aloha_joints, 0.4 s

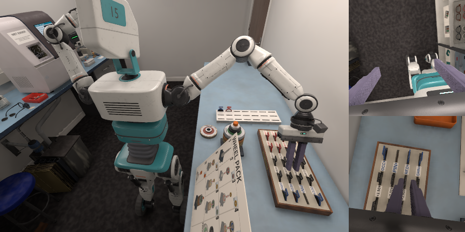R joints 151 49 76 88 21 46 -114, -127 -700 100, -40 0 -92, 0 100 0, 16. L joints 161 28 -118 84 149 -109 50, 335 163 433, 0 0 -100, 0 -100 0, 128. Torso joints 389. Base. Camera -566 -377 700, 75 22 -62, 20 -97 -11
[2.819, 0.484, -2.066, 1.464, 2.598, -1.902, 0.874, 1.00, 2.640, 0.863, 1.332, 1.538, 0.374, 0.808, -1.992, 0.12, 0.389, 0.000, 0.000, 0.000]

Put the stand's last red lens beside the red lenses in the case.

[2.819, 0.485, -2.066, 1.465, 2.599, -1.902, 0.874, 1.00, 2.544, 0.671, 1.481, 1.648, 0.369, 0.911, -1.891, 0.28, 0.389, 0.000, 0.000, 0.000]
